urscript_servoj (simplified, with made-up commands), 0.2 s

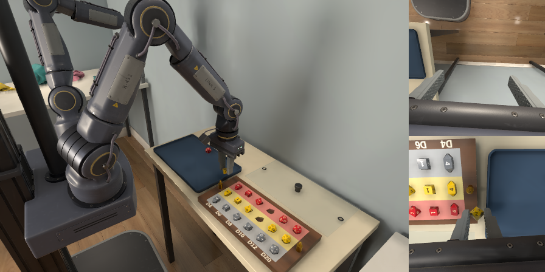R joints -19 34 -32 107 -4 40 -14, 441 -259 856, 0 0 -100, -15 99 0, 24. L joints -12 2 -20 103 -20 73 -3, 371 329 1039, 0 0 -100, 0 100 0, 110. Torso joints 486. Base. Camera 32 -793 1363, 46 74 -49, 84 -53 -2
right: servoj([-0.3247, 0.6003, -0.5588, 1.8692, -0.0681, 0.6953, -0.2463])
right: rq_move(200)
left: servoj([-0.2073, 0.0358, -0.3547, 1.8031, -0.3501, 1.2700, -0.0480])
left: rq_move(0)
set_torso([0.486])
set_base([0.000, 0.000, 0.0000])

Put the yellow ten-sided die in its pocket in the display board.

right: servoj([-0.2073, 0.5626, -0.5171, 1.8555, -0.1166, 0.7058, -0.4551])
right: rq_move(255)
set_base([0.000, 0.000, 0.0002])
